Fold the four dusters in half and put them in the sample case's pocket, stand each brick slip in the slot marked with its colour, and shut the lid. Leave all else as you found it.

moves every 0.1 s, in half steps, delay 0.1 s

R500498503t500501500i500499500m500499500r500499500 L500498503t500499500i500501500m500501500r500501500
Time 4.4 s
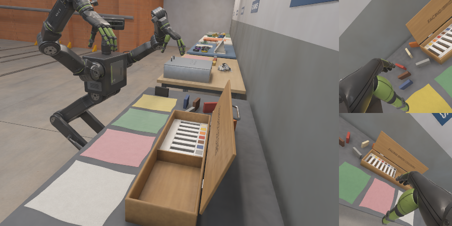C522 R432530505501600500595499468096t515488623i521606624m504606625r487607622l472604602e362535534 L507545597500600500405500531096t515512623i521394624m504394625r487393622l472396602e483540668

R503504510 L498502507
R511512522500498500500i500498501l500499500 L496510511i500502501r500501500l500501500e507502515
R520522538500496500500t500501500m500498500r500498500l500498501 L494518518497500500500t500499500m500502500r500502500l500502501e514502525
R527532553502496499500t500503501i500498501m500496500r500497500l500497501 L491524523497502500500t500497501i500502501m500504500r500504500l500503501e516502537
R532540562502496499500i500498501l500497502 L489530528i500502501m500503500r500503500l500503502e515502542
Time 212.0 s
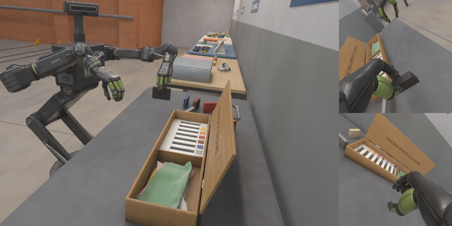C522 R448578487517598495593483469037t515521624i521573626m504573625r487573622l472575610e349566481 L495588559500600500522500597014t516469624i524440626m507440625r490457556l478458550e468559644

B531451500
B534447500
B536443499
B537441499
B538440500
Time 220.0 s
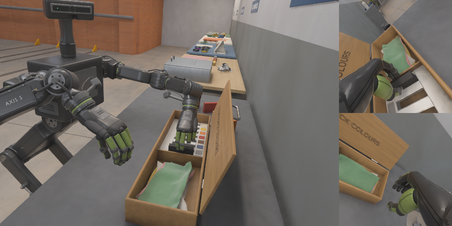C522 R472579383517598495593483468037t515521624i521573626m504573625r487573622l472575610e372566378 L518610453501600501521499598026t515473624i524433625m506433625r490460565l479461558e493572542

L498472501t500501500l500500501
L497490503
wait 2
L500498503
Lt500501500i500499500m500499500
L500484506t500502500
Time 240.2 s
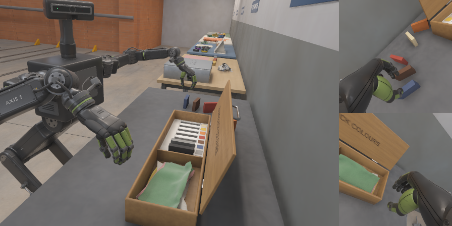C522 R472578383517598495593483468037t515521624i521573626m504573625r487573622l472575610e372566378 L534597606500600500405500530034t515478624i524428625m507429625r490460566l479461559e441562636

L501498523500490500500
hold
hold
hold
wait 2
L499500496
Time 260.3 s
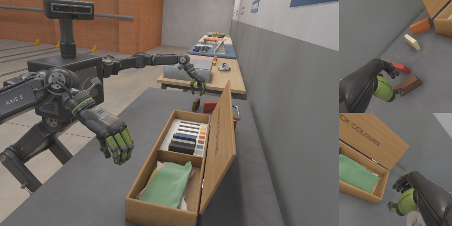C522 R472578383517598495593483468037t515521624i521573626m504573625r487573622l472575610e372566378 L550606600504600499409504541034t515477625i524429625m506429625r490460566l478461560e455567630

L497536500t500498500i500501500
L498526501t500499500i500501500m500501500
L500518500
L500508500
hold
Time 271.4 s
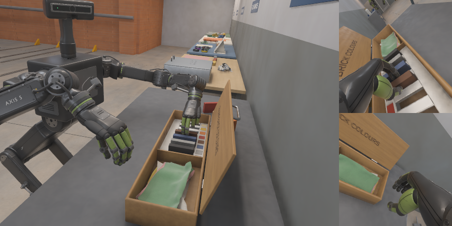C522 R472579383517598495593483468037t515521624i521573626m504573625r487573622l472575610e372566378 L526612485499600495524505597024t515472625i523434626m506432625r490457556l478458551e494578571

L497458503l501503504
L498468501m500501500r500501506l501501505
Lr500501505
Lr500500504l500500503
hold
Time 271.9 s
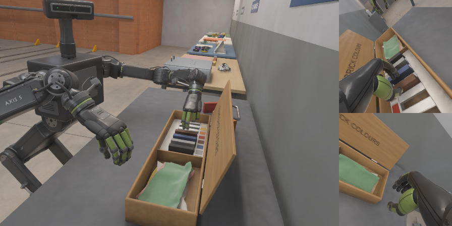C522 R472579383517598495593483468037t515521624i521573626m504573625r487573622l472575610e372566378 L526605485499600495524505597028t515474624i523432626m506431625r490459563l479460557e494574571

L498496504t500502500i500499500m500499500r500500502l500500502
L499478511500498500500
L500460524500496500500t500503500i500497500m500497500
L500454558500490500500m500498500r500500501l501500501
L498462589498484501500
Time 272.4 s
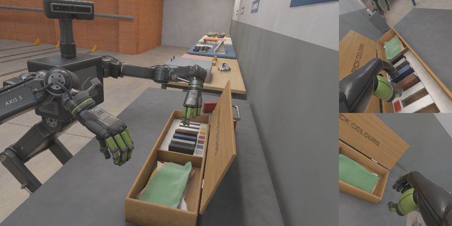C522 R472579383517598495593483468037t515521624i521573626m504573625r487573621l472575610e372566378 L526600489499600495522505598032t514477625i523430626m506430625r490459565l478460559e494573572

L500474608498480501500e474490596
L499484609500480500500
L501490602500480500500
L500496595501480502500
L500500592501480502500
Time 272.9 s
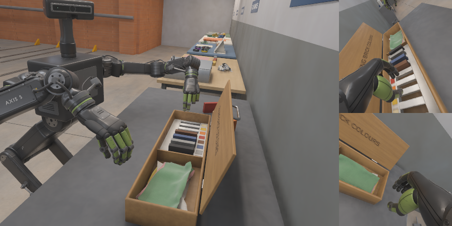C522 R472578383517598495593483468037t515521624i521573626m504573625r487573621l472575610e372566378 L526595516500600495503505600034t514477624i523429626m506429625r490459566l479461560e487571596

L499500594500480500500
L500498595500480500500
L500498595500480500500
L500498595500478500500e446484560
L500500595500478500500
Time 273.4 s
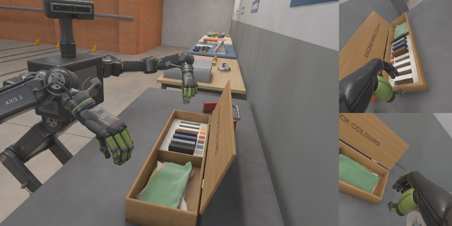C522 R472578383517598495593483468037t515521624i521573626m504573625r487573621l472575610e372566378 L526596541501600495484505599034t514477624i523429626m506429625r490459566l479461560e474571614

L499498594500476500500
L497500595501476502500
L499500596500476500500
L500500598500476500500
L499502596500474500500
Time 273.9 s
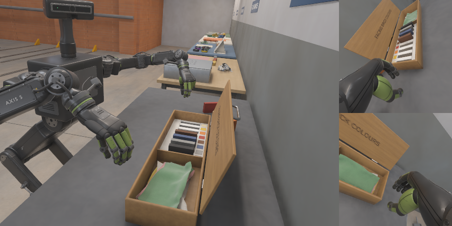C522 R472578383517598495593483468037t515521624i521573626m504573625r487573622l472575610e372566378 L526596566502600495463505593034t514477624i523429626m506429625r490459566l479461560e459567627

L500502595500474500500
L500502595501472502500
L500500595500472500500
L499502588500474500500
L500502577502478499500
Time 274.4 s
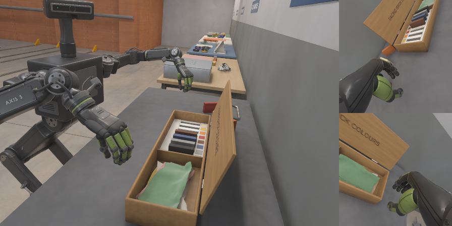C522 R472578383517598495593483468037t515521624i521573626m504573625r487573622l472575610e372566378 L526597591503600495441506580034t514477624i523429626m506429625r490459566l479461560e444562635

L499502557503484500500
L499502538501488502500
L500500518
L501498507
hold
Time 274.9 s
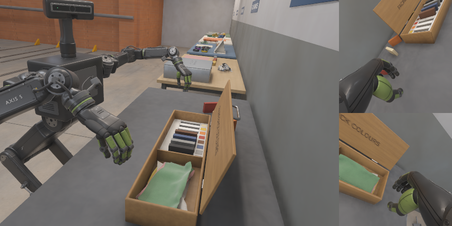C522 R472578383517598495593483468037t515521624i521573626m504573625r487573621l472575610e372566378 L527597603503600496432505573034t514477624i523429626m506429625r490459566l479461560e438560637

hold
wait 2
L499498496
L500500494
hold
L499498498
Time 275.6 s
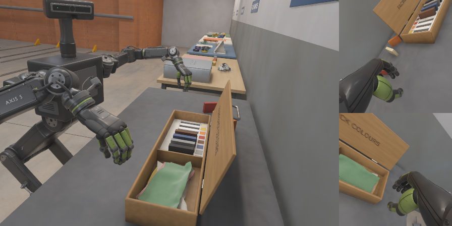C522 R472578383517598495593483468037t515521624i521573626m504573625r487573621l472575610e372566378 L527597602503600496432505573034t514477624i523429626m506429625r490459566l479461560e439560637

hold
hold
B499502498
B497510490
B495521477
B493533465
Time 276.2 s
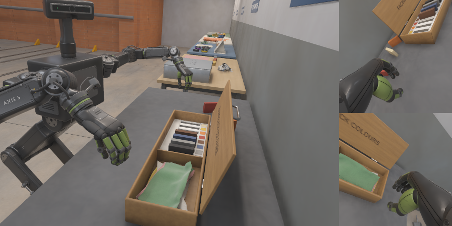C522 R469579383517598495593483466037t515521624i521573626m504573625r487573621l472575610e371566380 L528597601503600497433505575034t514477624i523429626m506429625r490459566l479461560e440560638

B490543455
B488552446
B487558439
B487561436
B487562434
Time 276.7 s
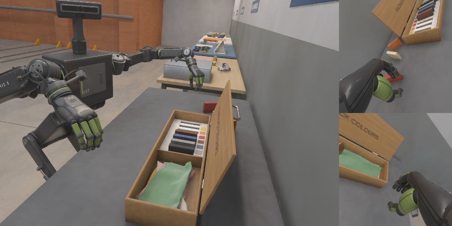C522 R448578398515598491585482450037t515521624i521573626m504573625r487573622l472575610e352566409 L547597600502600496449505586034t514477624i523429626m506429625r490459566l479461560e465560651

B488560435
B489556440
B489550447
B490542456
B493531467
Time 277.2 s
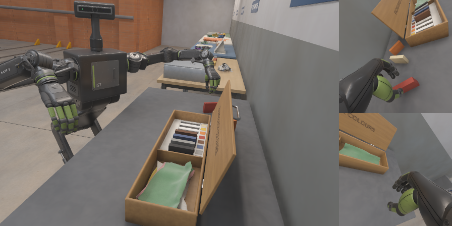C522 R427578418513598488571482432037t515521624i521573626m504573625r487573622l472575610e335566451 L568598593501600495469505595034t514477624i523429626m506429625r490459566l479461560e500560661

B496519479
B498508491
hold
hold
L500500500
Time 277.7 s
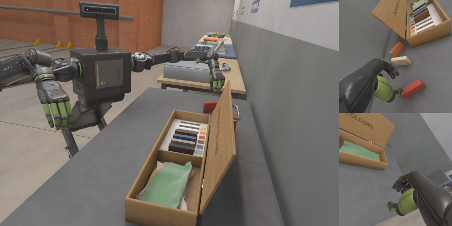C522 R422579422512598488568483428037t515521624i521573626m504573625r487573621l472575610e332566464 L573597590501600495474505596034t514477624i523429626m506429625r490459566l479461560e511560662

hold
hold
hold
hold
hold
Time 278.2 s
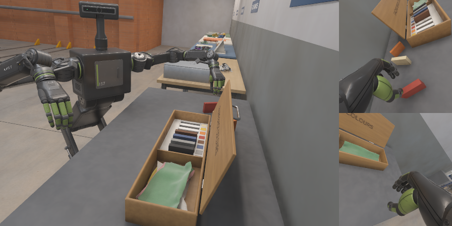C522 R423578423512598487568483429037t515521624i521573626m504573625r487573621l472575610e332566464 L573598591501600495474505596034t514477624i523429626m506429625r490459566l479461560e511560662

L498508501
L497518503
L497530503
L497538503i500501500
L497544503
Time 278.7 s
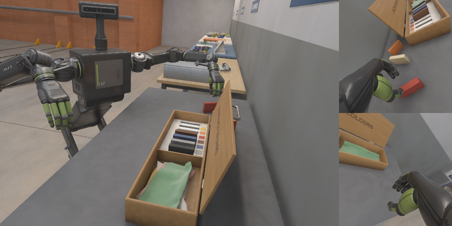C522 R422578423512598488568483429037t515521624i521573626m504573625r487573621l472575610e332566464 L572603591501600495474505596034t514477624i523429626m506429625r490459566l479461560e510560663

L498546501500498497500t501499500m500501500
L498544501
L500538500500500500500t501498500i500501500
L500528500t500499500
L500520500
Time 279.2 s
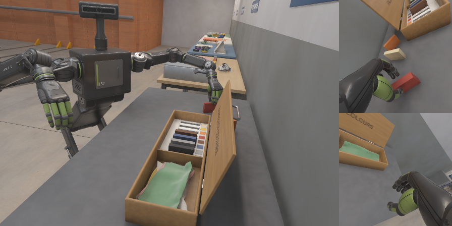C522 R422578423512598488568483429037t515521624i521573626m504573625r487573622l472575610e332566464 L572614591501600495473505596031t515476624i523430626m506430625r490459566l479461560e510559663

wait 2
L499498498
Lt500499500i500501500m500501500
hold
Lt500495500i500505500m500505500
Lt500495500i500505500
